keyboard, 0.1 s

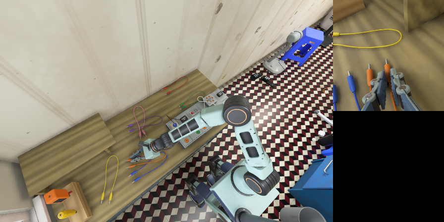R -156 929 174, -69 69 -20, -29 -1 96, 10. Base. Camera 952, 4 88 47, 100 -4 0

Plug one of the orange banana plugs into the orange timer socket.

> x10
